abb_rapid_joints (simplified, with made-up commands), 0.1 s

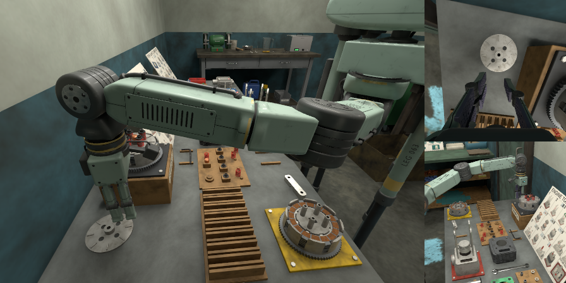R joints -8 101 87 58 -98 -97 -23, 837 -236 91, 1 -1 -100, -46 -89 1, 36. Torso joints 595. Base. Camera 903 116 431, -58 -64 -51, -75 67 1
MoveAbsJ [-8.5,100.5,87.0,57.9,-97.6,-97.4,-23.1], v10, fine, tool0;
g_MoveTo 36.0;
Set_torso [595.1];
Set_base [0.0,0.0,0.0];

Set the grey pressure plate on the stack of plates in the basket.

MoveAbsJ [0.2,98.8,88.6,42.9,-95.2,-97.0,-18.0], v600, fine, tool0;
